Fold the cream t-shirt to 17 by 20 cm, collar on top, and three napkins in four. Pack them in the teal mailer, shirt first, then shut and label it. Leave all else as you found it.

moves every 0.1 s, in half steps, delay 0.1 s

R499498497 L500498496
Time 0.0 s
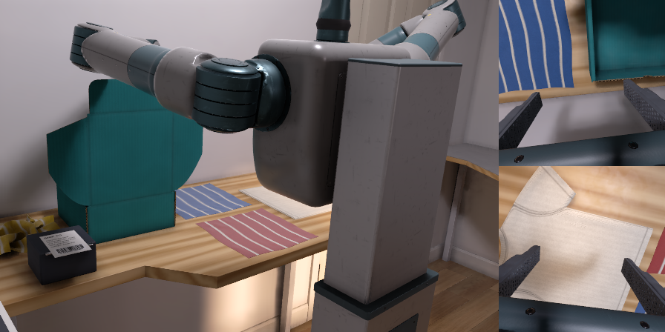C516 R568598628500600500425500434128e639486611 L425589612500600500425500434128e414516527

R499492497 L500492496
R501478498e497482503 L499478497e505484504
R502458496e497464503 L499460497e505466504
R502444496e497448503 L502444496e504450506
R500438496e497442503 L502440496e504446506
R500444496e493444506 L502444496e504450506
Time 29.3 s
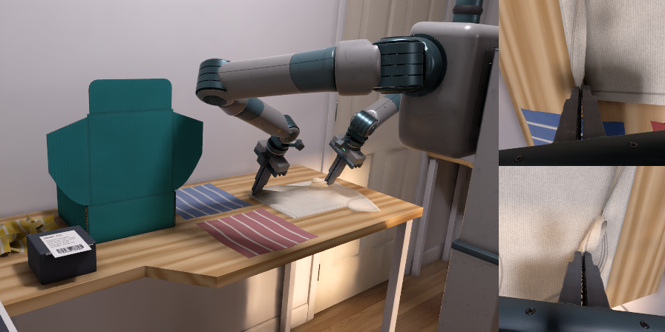C516 R578630662472588538448453571003e656543690 L512633636472588538553547429004e482534553

L501500498
hold
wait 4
R502500501
hold
hold
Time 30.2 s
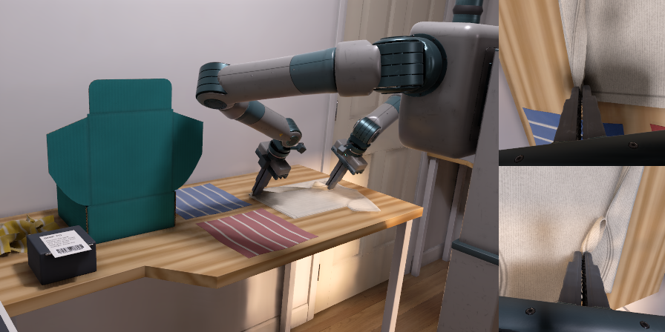C516 R579633661471587540449450570003e656546689 L513633636471587540552550430004e482536552

hold
R502498495500500500511 L504498495500500500510
R506496492500500500523 L506496492500500500522
R508494486 L508494486
R511492485500500500506 L512494483500500500506
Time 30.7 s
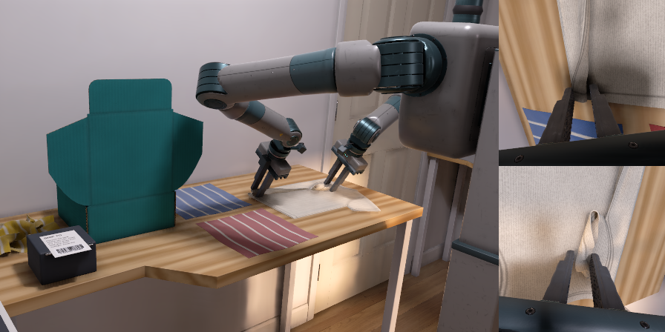C516 R579633661471587540449450570026e656546689 L513633635471587540552550430026e482536552

R513492482 L513494482
R514494478 L514494478
R518494475 L518494475
R522494470 L522492470e499498497
R525490463 L526490466
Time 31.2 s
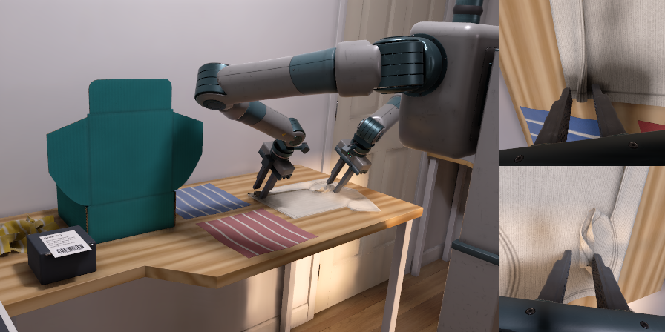C516 R582632658471587540449450570032e656547689 L515632632471587540552550430032e482536551

R529486460e493506497 L527486464
R526482461494500495500 L524482467494500495500
R524476467487500490500 L519476471484500491500
R524472465479500484500 L520470470477500483500
R531470459472500479500 L528468462471500481500
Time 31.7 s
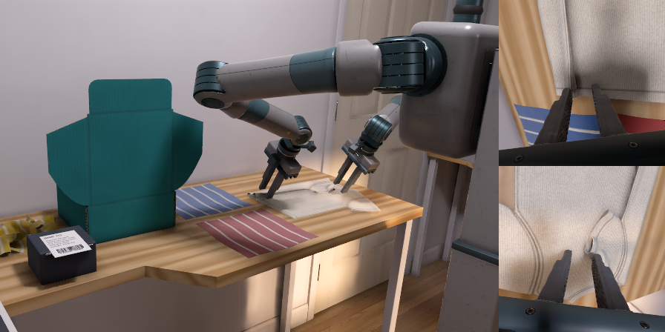C516 R586629650472588538448453571032e656547689 L520630625472588538553547429032e481534549

R538470449469500477500 L537470451469500477500
R545474439467500476500 L543472443467500476500e496456505
R551480431467500476500e501474507 L550478432467500476500e499462502
R554484423469500477500e498482504 L554480428469500477500e497472501
R557486420472500479500e497492501 L557486422472500479500e495482498
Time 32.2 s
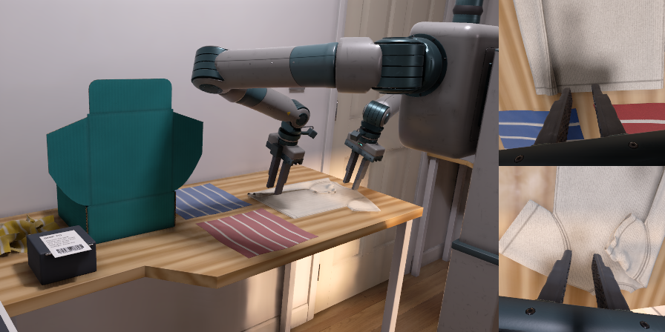C516 R594624641486597519443477579032e657541691 L527624616486597518558523422032e480525550

R555490422475500482500e496502498 L557490422476500480500
R548492432481500485500e496508498 L548494432479500484500
R536496448485500489500e498506499 L539494447483500488500
R523496469490500493500 L524496467
hold
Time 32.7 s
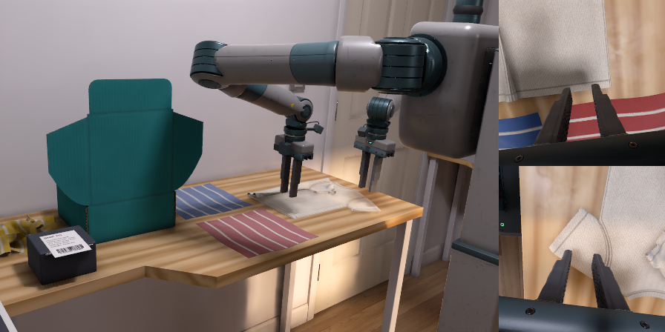C516 R604622626498600503441497581032e656541691 L537622602499600502559502420032e479523549

hold
hold
hold
R506508492 L505508494500500500496
R510520487 L510520487
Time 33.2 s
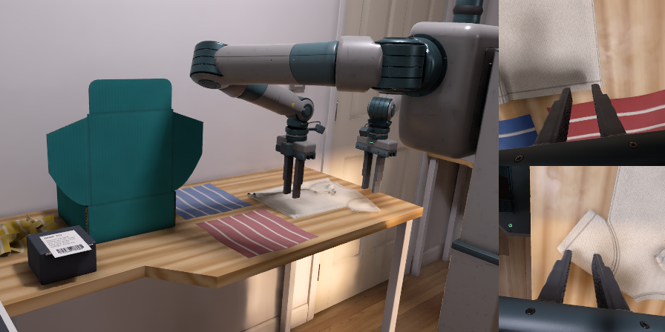C516 R605622625500600500441500581032e657541691 L539622600500600500559500420032e479523549

R513532480501500498500 L515532481
R514540478 L516542479
R513548482 L513548482
R511550485 L509550484
R506544492 L507544490
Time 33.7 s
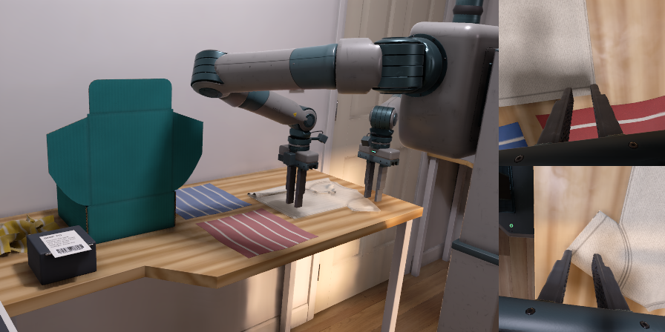C516 R608630621500600500441500581032e656547689 L541630597500600500559500419028e479528549

R504536495 L504536495
R503528497 L502528496
R502522496 L501522498
R501514498 L502514496
hold
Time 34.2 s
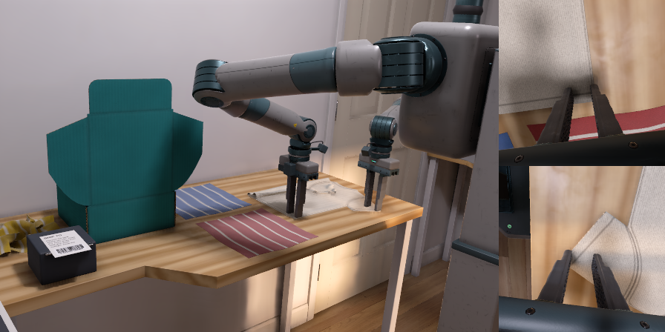C516 R608637621500600500441500581032e657552687 L541637596500600500559500419028e480534549

L501502498
hold
hold
R500504500500500500495 L500502500500500500495
R499504502500500500490e497492503 L497502501500500500490
R498504504e497492503 L497502503
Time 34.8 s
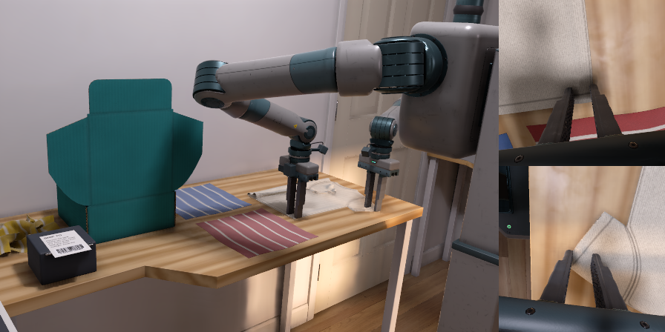C516 R608637621500600500441500581028e657553687 L541637596500600500559500419023e481535549

R498502505500500500497 L497502503500500500497
R496502505 L496502505
R496504505500500500495 L496502505500500500496
R496504505 L496502505
R498502505502500501496 L497502503500500500497
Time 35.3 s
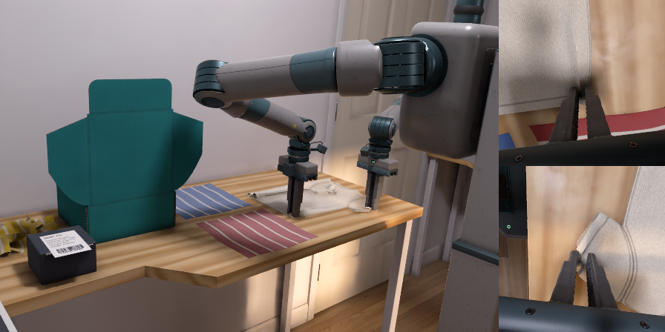C516 R608637621500600500441500581015e657551688 L541637597500600500559500419011e481534549

R497504507 L497502503
R497504507502500501497 L497502503500500500497
L496502505
R498504505500500500497 L496502505
R497504507
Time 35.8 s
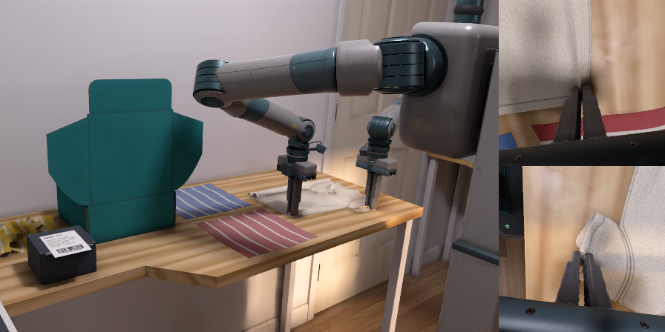C516 R607637622500600500441500581007e657551688 L540637598500600500559500419005e481534549

R497504507500502500504
hold
R499504502500500500495
hold
hold
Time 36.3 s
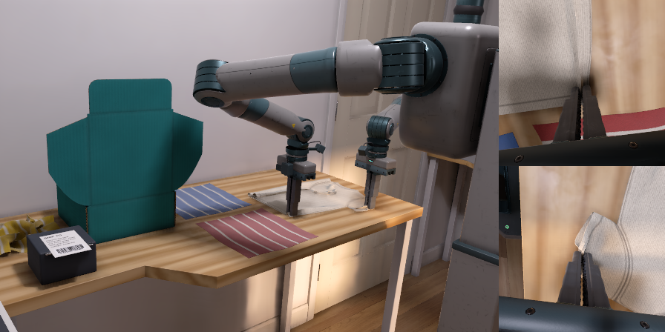C516 R606637623500600500441500581003e657550688 L540637598500600500559500419005e481534549

hold
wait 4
R499490502499500497500 L500498500496500498500
R496474505495500496500 L499492502494500495500e500482509
R491460511491500491500 L497486503490500493500e503482512
R487450518487500490500 L496482505487500490500e501478512
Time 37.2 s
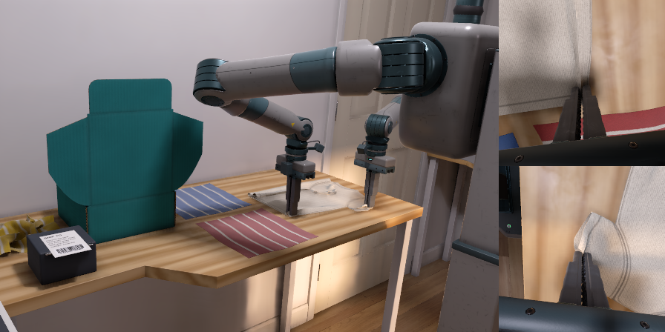C516 R606635624502600498441502581003e657549688 L539636599501600498559497419005e481533550

R483448523487500490500 L495482506487500490500
R479450528487500490500 L493482510487500490500
R477454531487500490500 L492484512487500490500
R474458534486502492500 L492484512487500490500
R470462537486502492500 L492486514486500492500
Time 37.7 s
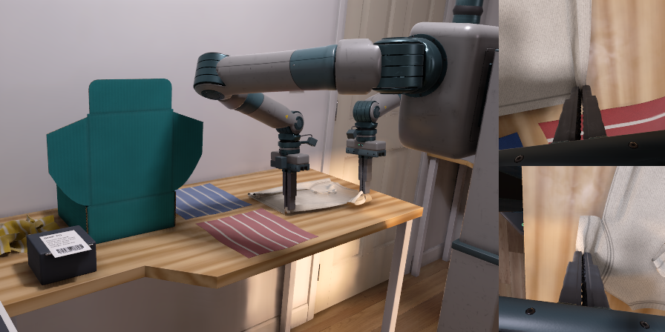C516 R602625629509599489441514580003e657540691 L538633601508599489559486420005e481530552

R469466539486500492500 L492486514488500492500
R468470543488500492500 L489488515488500492500
R468474543489500491500 L489490515489500491500
R467480544489500491500e484482502 L489492515489500491500
R466484546489500491500e480486500 L489492515489500491500
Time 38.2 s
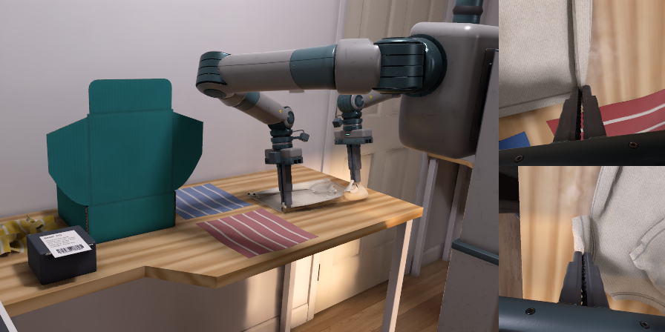C516 R596619638515597480443525578003e657534692 L536631604514597480557475422005e482529554

R465490548488500492500e477490498 L487494514488500492500
R466492546488500492500 L486494516488500492500
R466498546488500492500 L488496517488500492500
R466502546490500493500 L488496517489500491500
R466508546489500491500 L489500515489500491500
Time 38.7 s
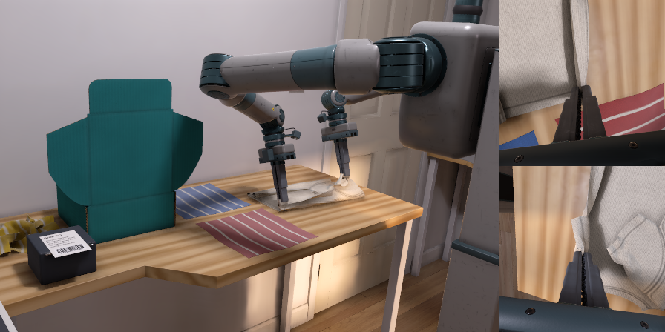C516 R588618648521594472445535576003e653532692 L533630608520594472556465424005e484530558

R467514544489500491500 L489500515489500491500
R468518543489500491500 L489502515486500492500
R470524542489500491500 L490504513486502492500
R472530538489500491500 L490506513486502492500
R474534534487500490500 L491508511487500490500
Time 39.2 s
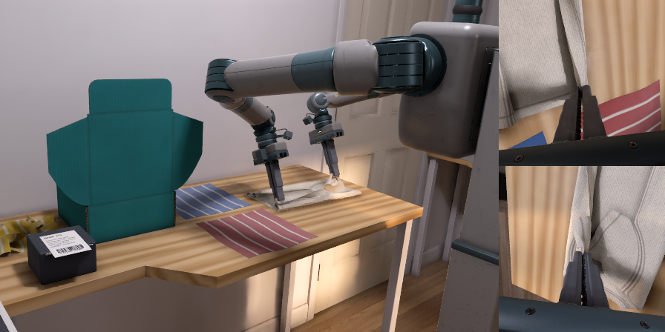C516 R582621657527589464448545572003e646535690 L531631611526589463553455428005e487533562

R478540530487500490500 L493508510485500489500
R482544525487500490500 L494508508485500489500
R487540518488500492500 L498508505489500491500
R492532512492500494500 L499506502492500494500
R496518505 L500504500495500496500
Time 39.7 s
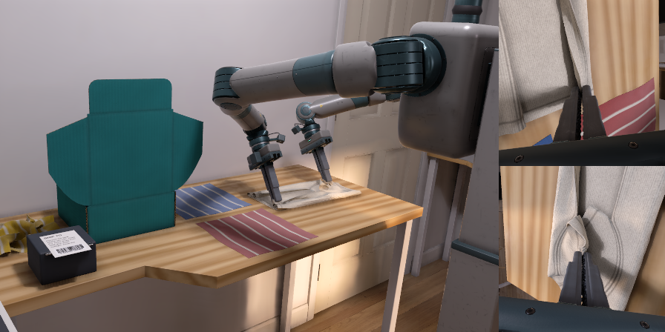C516 R577630663533583455451556567003e636542686 L529633613533583455549445433005e492538568

hold
R501502498 L501500498498500499500
R501500498498500499500
hold
hold
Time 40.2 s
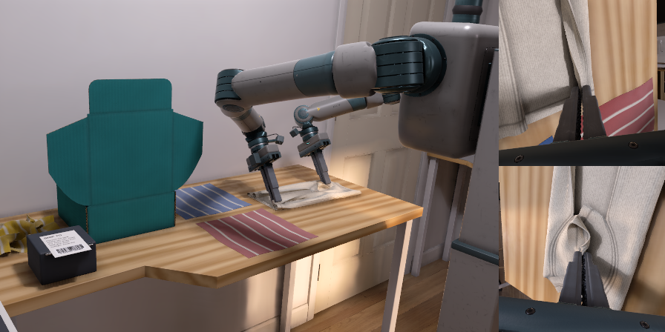C516 R577632664534582454452557566003e633544684 L529633613534582454548443434005e493540569

hold
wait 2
R498498505
R492500512500500500511 L499498497500500500510
R490498513 L497498501
R490498513500500500512 L496496505500500500511
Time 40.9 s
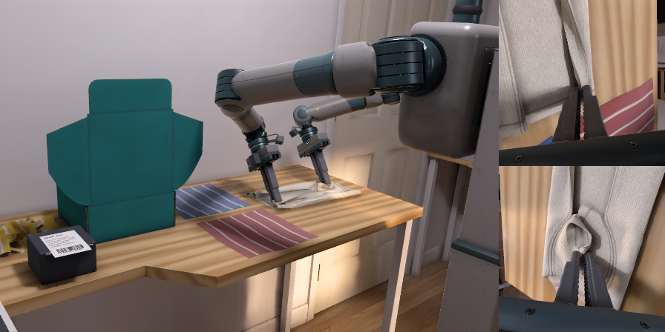C516 R576632665534582453452558566014e632545684 L529633613534582454548443434015e493540569

R490494513 L494494508
R490492513502500501506 L491492511500500500507
R489492515 L489490515
R488492517 L488490517
R484494521 L484492521
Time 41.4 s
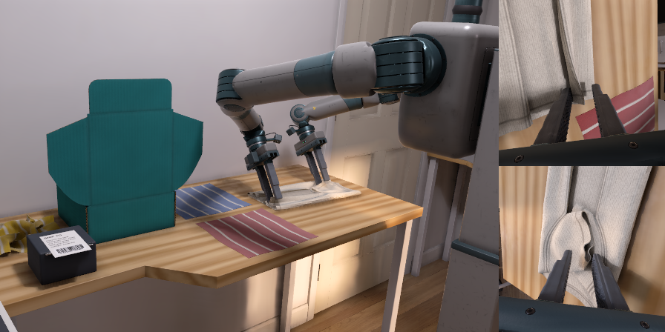C516 R574631668534582454452557566032e630544683 L527632615534582454548442434033e494540570

R480492526 L481492527
R477488531 L477488531
R476482533 L477480531502500501500
R478474534507502503500 L484470526509504504500
R480466530516506507500 L493462515517506510500e482456492
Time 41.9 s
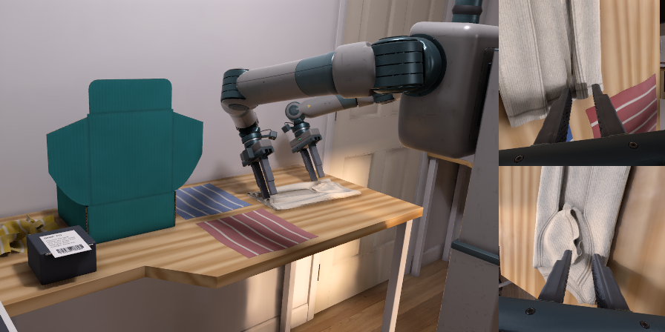C516 R570629674534582453452557566032e624544681 L523631621534582454548442434033e497539575

R483456532527510512500 L508452508527510514500
R486452531535514515500 L520446505532514517500
R491456525534520513500 L530450502534520513500
R499464517527526508504 L532460501531526509503
R504470511521532503500 L538470499527532508500
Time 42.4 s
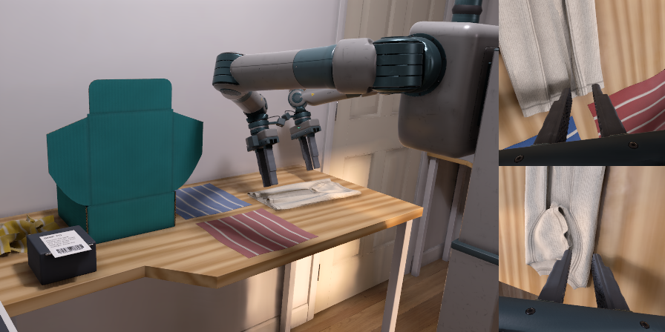C516 R566622680525591466454541578032e630535685 L525622624523591466547459422033e491528570

R508476508518536499500 L544474500524538506500
R510476507516538498500e525474513 L553476499521540507500
R515478507514540498500 L562478499521540507500
R516476507514540498500 L570480501521540507500
R516478507514540498500 L574480502521540507500
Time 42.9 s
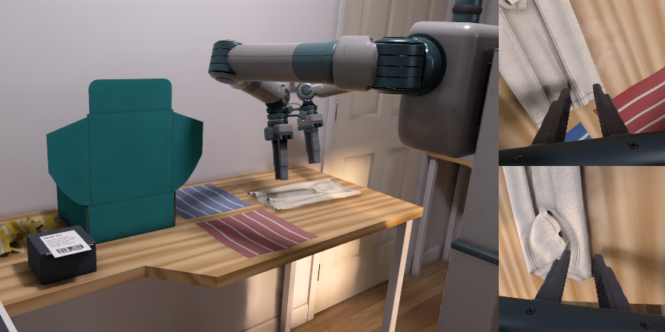C516 R567617682517595474475530592036e638529689 L534617624511597478527476407036e489521568

R517480506514538498500 L576482506522540505500
R517484506514538498500 L578484506522540505500
R517484506514538498500 L578486511522540505500e528486536
R517486506515538496500 L579486514521540507500e533482543
R515490505515538496500 L577490519521540507500
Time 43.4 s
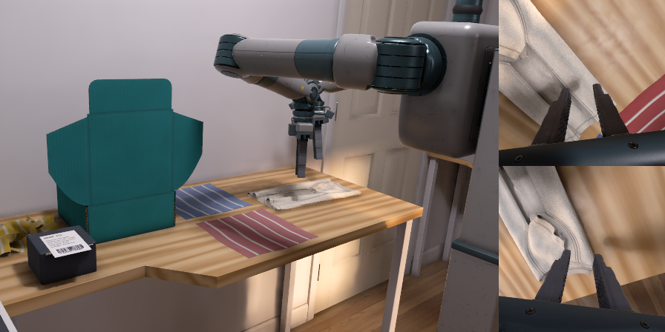C516 R571613684512597480501520598036e645525691 L549614626502600492500492400036e493517573

R515494505515540496500 L575492523519540506500
R515494505512542497500 L572494530515542505500
R516498503510542498500e518488504 L575496533509544504500
R517500501510544498500 L579502540505544504500
R517504501508544497500 L583504544502544505500
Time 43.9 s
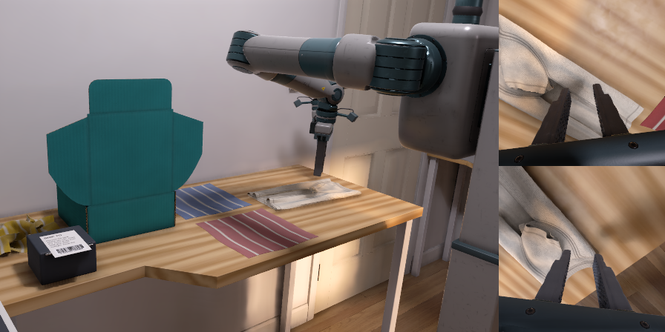C516 R574612686510598486530511595036e649522693 L564612631497600504471503404036e501515583

R517506501508546497500 L586508547502546505500
R515508500508546497500 L589508551500546504500
R516512498508546497500 L590512553501546503500
R516514498508544497500 L590514558501546503500
R516518498507544499500 L591518560503546503500
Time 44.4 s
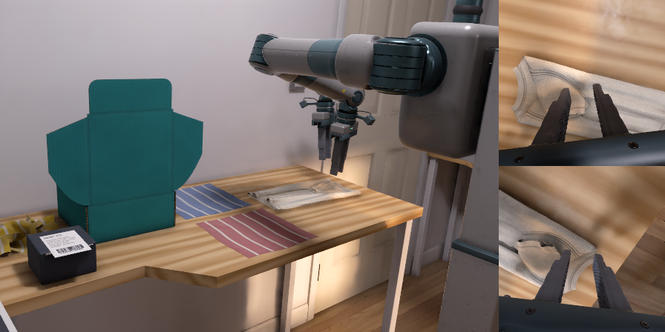C516 R577614686508599489558505581036e653521693 L581614642495600505442501418036e517517597

R515520496507544499500 L590520564502544505500
R514518498507538499500 L578518557503538503500
R512516497505528498500 L559514544503528503500
R506508496503518499500 L536508527502518501500
hold
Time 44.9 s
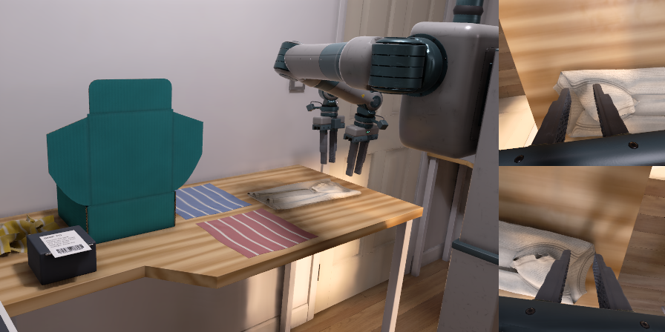C516 R580618687506599491579500562036e656523694 L598618654494600507422500438036e534521606

hold
hold
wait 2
R501498498
hold
L498500495
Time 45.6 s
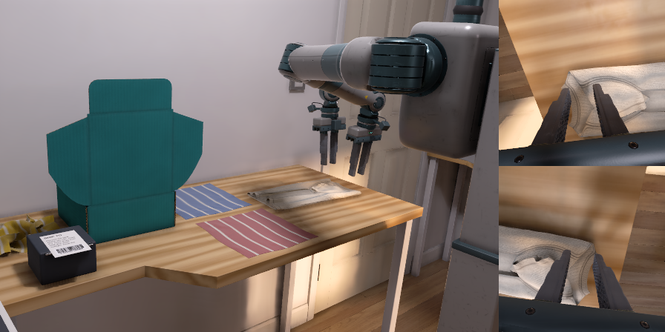C516 R581619687506599491581500558036e657523694 L600619656494599508419500441036e537522607

hold
hold
hold
hold
R502510495499500502496 L503510499499502502497
R506524492498502504500 L504522500498502504500
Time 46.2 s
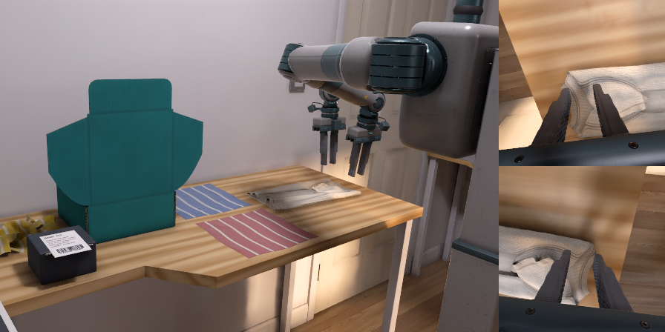C516 R581619687506599491581500559036e657523694 L600619656494599508419500441035e537522607

R509540489499504506500 L506538501495504506500
R509550489499504508500 L506550501495504506500
R507558490498504510500 L505558498493504506500
R503558493 L503558499495504506500
R502550495498502505500 L499548497
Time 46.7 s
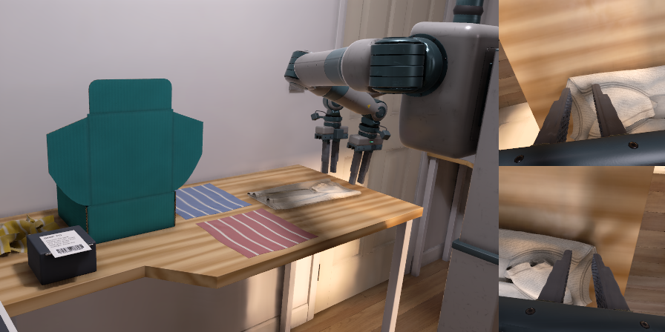C516 R582628685501599490582505557032e660528693 L601628656491599504418495443033e542527609

R500538496 L499538497e511542496
R500530496 L499530497e501544492
R499524497 L499526497e501542492
R501518498 L499518497e502530495
hold
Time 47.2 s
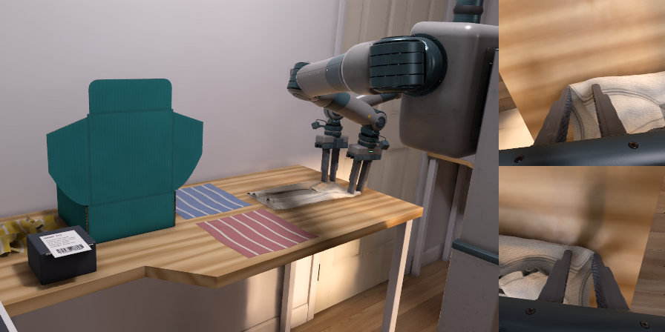C516 R582636685499599489582507556032e660533693 L601636656489599503417493444033e544535608

hold
hold
R499502497500500500495 L499500497500500500494
R498502495500500500490 L497500497500500500490
R496500494501500498490 L496500494
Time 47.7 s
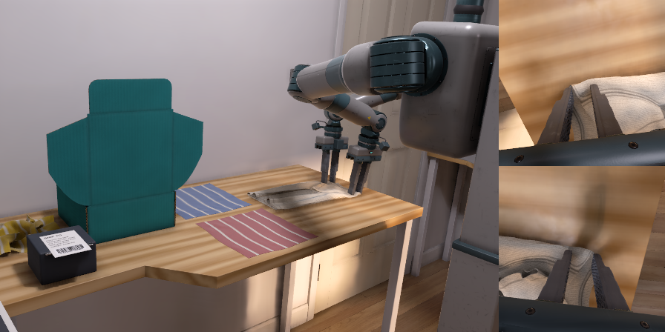C516 R582636685499599489582507556022e660534692 L601636656489599503417492444023e545537608

R496500494501500498497 L496500494501500498496
R494500493 L494500493
R494500493500500500496 L494500493501500498496
R494500493 L494500493
R494502493500500500496 L494502495500500500496
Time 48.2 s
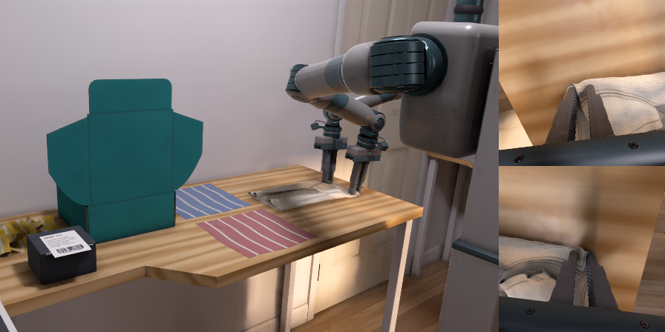C516 R581636684499599489583507556016e659534692 L600636655489599504417493444016e543536608

R494502493 L494502495
R494502493500500500497 L494502495500500500497
R494502493 L492500492
R494502493 L492502492
hold
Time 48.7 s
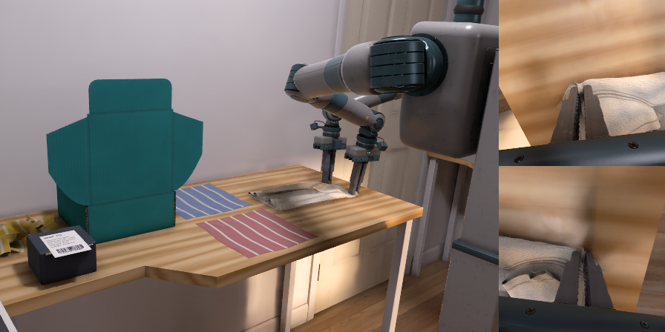C516 R580636684499599489583507556009e658534692 L599636655489599503417493444008e542536607

hold
R498502495
R498502495501500498497 L497502497500500500497
hold
hold
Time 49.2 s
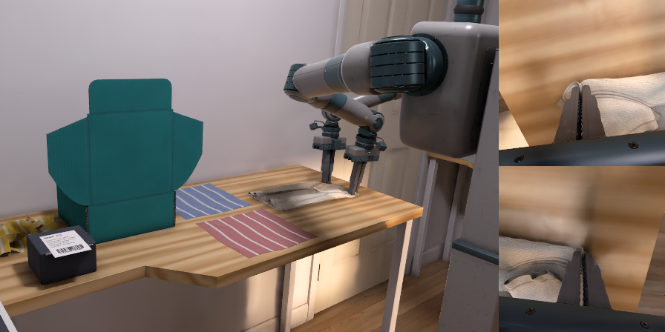C516 R580636683499599489583507556005e658534692 L599636654489599503417493444003e542536607

R500502496500500500500 L499502497500500500504
L499502497500500500495
R500502496500500500490
hold
hold
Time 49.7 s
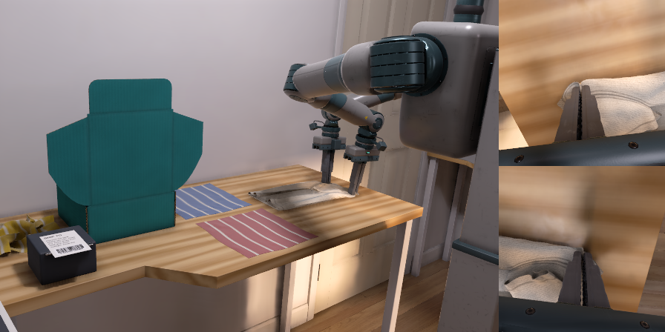C516 R579636683499599489583507556004e658534692 L599636654489599503417493444003e541536607

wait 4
R496486494501500498500e488488501 L496486494503500499500
R492470492503500497500 L492470492503500497500
R486454487505500494500 L486452487505500494500
R480442482506500492500 L480442482506500492500
R472438479506500492500 L472440479506500492500
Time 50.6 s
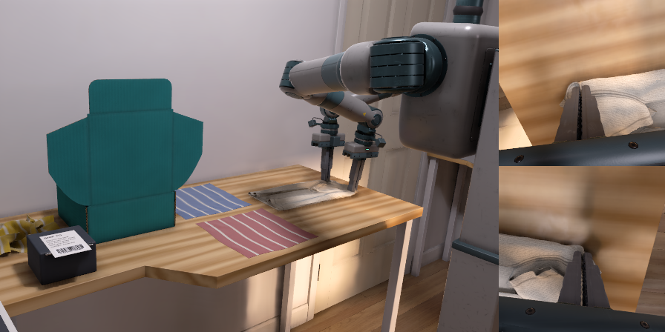C516 R578632682501600491583504556004e656532693 L597632654491599505417496444003e538534606

R469440475506500492500 L469442475504500491500
R465444476506500492500 L466446474504500491500
R462448472506500492500 L464448473504500491500
R458452470506500492500 L458452470506500492500
R457456468506500492500 L457456468505500494500
